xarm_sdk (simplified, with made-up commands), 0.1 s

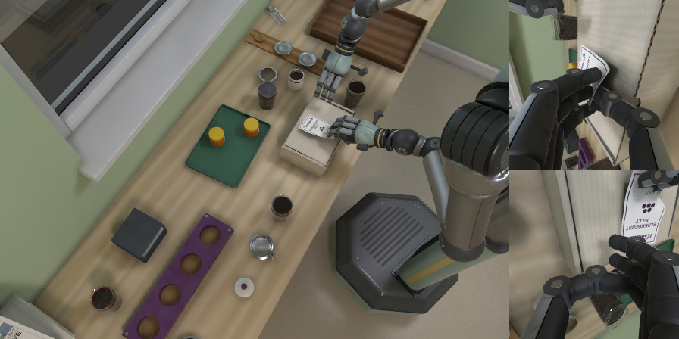R 524 73 128, -18 47 -87, -29 82 50, 0, tips 0 21 109, 23 25 147, 0 25 146, -23 24 146. L 409 147 113, 83 30 -47, -45 -16 -88, 0, tips 0 6 144, 23 -1 144, 0 -7 146, -23 -2 146. Base. Camera 57 777 1288, 32 -27 -91, -65 -76 0
right.set_servo_cartesian([523.6, 73.3, 127.7, 150.0, -0.4, -160.1])
right.set_gripper_position(0)
right.move_thumb(0.0, 21.1, 108.8)
right.move_index(23.0, 24.6, 146.8)
right.move_middle(0.0, 24.7, 146.4)
right.move_ring(-23.0, 24.4, 146.4)
left.set_servo_cartesian([408.7, 146.8, 112.9, -118.1, 0.3, -70.2])
left.set_gripper_position(0)
left.move_thumb(0.0, 6.2, 144.0)
left.move_index(23.0, -1.4, 144.0)
left.move_middle(0.0, -7.4, 146.4)
left.move_ring(-23.0, -2.3, 146.5)
base.move(0.0, 0.0, 0.0)

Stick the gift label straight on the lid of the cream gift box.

right.set_servo_cartesian([516.3, 94.0, 126.3, 150.0, -0.4, -160.1])
right.move_thumb(0.0, 21.1, 107.9)
right.move_index(23.0, 25.3, 146.4)
right.move_middle(0.0, 25.2, 146.4)
right.move_ring(-23.0, 24.8, 146.5)
left.set_servo_cartesian([408.9, 147.8, 111.9, -118.1, 0.3, -70.2])
left.move_thumb(0.0, 0.3, 140.4)
left.move_index(23.0, -1.3, 144.0)
left.move_middle(0.0, 5.1, 140.5)
left.move_ring(-23.0, -0.3, 145.6)
